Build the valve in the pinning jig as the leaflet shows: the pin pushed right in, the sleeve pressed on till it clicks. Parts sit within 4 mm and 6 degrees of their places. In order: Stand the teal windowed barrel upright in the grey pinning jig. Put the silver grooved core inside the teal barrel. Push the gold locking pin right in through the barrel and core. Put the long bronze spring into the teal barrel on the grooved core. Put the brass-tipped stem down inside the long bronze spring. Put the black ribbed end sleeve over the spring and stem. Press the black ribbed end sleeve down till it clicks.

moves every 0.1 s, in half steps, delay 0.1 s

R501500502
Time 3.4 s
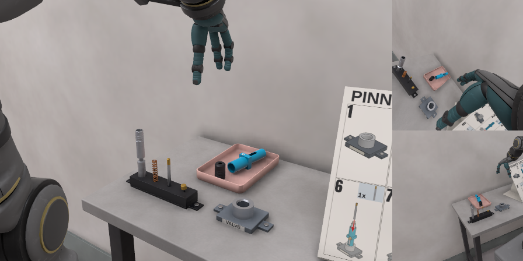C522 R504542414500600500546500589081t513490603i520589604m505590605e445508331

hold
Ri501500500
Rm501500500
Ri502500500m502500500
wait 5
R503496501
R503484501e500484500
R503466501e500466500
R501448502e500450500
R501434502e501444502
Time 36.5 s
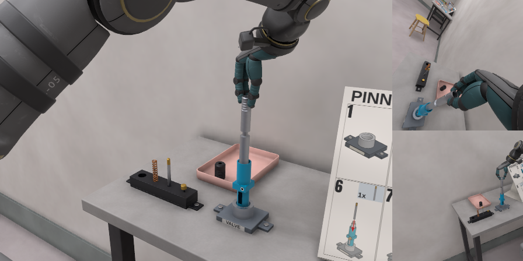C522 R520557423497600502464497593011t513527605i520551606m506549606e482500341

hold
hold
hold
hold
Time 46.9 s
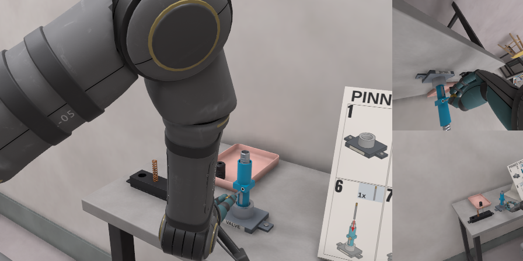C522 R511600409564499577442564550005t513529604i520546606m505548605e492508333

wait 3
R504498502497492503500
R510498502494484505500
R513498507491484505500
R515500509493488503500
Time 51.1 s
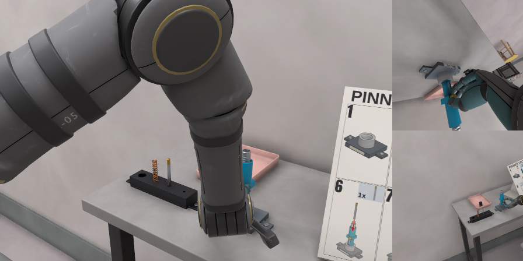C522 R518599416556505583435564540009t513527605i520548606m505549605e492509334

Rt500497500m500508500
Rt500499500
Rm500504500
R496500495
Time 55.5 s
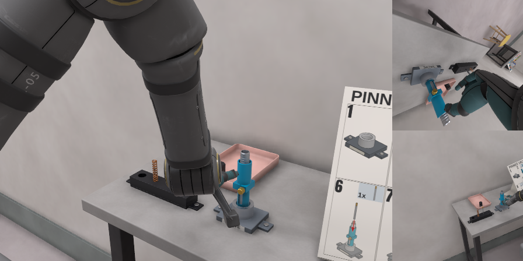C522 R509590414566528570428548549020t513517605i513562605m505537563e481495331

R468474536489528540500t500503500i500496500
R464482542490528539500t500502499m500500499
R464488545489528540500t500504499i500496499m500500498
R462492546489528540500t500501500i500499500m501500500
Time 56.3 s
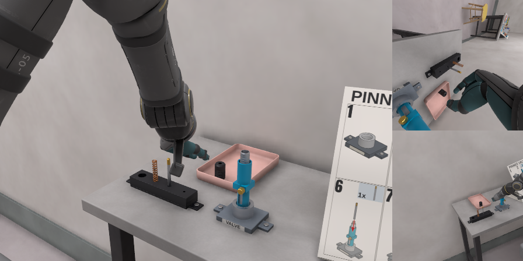C522 R497585426563565543430523568009t513524604i513555605m505536561e475492335

R464496545489528540500
R462496546490528542500
R462496546490528542500
R464496545489528540500
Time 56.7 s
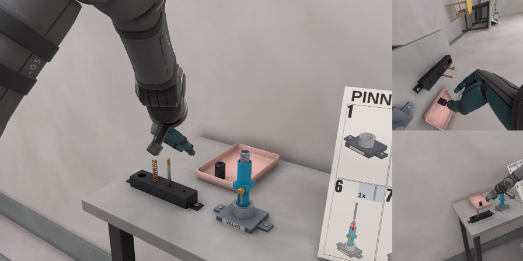C522 R491585432553580529438513577011t512523604i512556605m505536562e476494339

R464496545489528540500
R466500543489528540500
R467504542490528539500
R469510541490528539500
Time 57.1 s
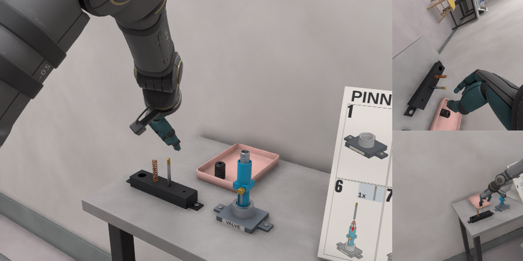C522 R485585439537591517448505585011t512523604i512556605m505536562e476497345

R470516540490528539500
R472522538489528540500
R475530536489526540500
R480542529491524536500
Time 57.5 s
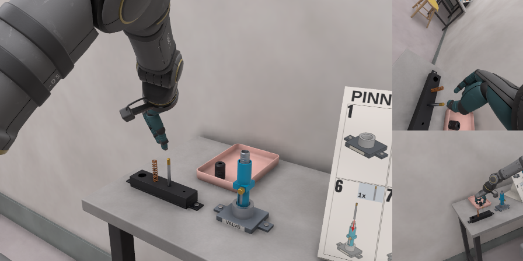C522 R479587445518598507462501592011t512523604i512556605m505536562e477502351

R483554524493520529500
R489558514
R495556507
R498538501500502503500
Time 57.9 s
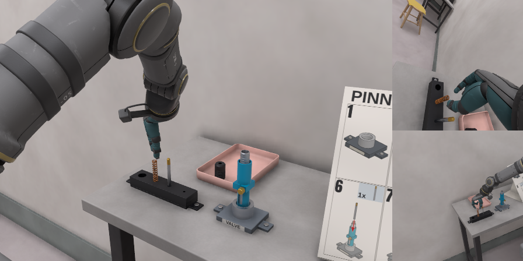C522 R475595450501600501473500596011t512523604i512556605m505536562e479510357

hold
hold
hold
R502500499
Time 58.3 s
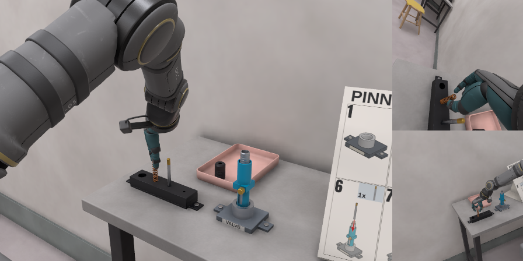C522 R475600450500600500474500597011t512523604i512556605m505536562e480512359

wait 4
R502498499
hold
hold
Rt500504500i500496500
hold
Ri500496500
Rt500503500i500496500
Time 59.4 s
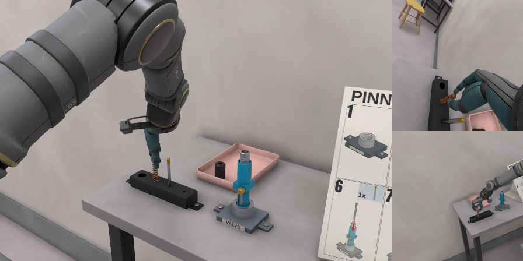C522 R475600450500600500474500597006t512526604i513553605m505536562e480512358

Rt500503500i500496500
Rt500503500i500496500
Rt500503500i500495500
Rt501500500i500499500
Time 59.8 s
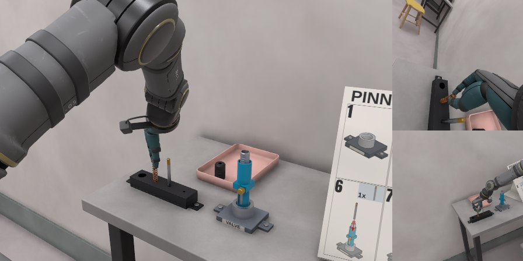C522 R475600450500600500474500597002t513528604i513549606m505536562e480512358

Rt500501500i500499499m500500499
hold
Rt500503499i501497499m500500498
hold
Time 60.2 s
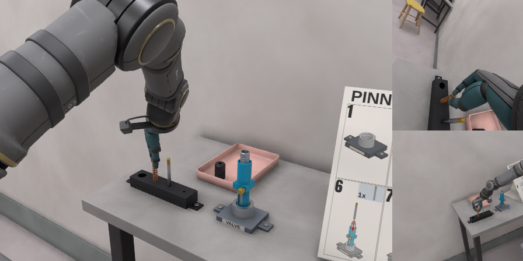C522 R475600450500600500474500596002t513528605i513549605m505537561e480512358

Ri500497500
hold
hold
Rt500502500
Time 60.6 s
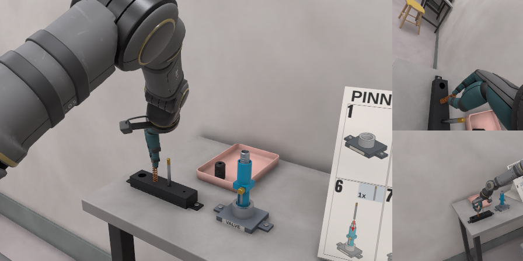C522 R475600450500600500474500597002t513529604i513549606m505537560e480512358

R502496499
R502480499
R502460499
R502434499
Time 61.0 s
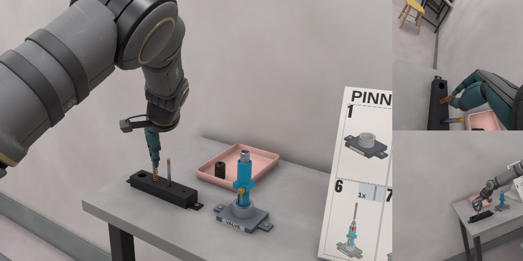C522 R475599450500600500474500597002t513528605i513548606m505536560e480512358

R503414497500502500500
R508396494497504497500
R517382489495508494500
R532374482491514489500
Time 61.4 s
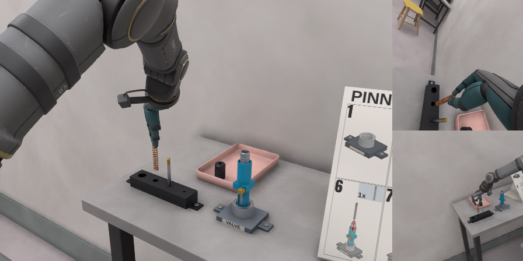C522 R476585449501600500475500597002t513528605i513548606m505536560e478506355

R547372472489518486500
R570390459487520484500
R592414446489518486500
R611440433494510492500
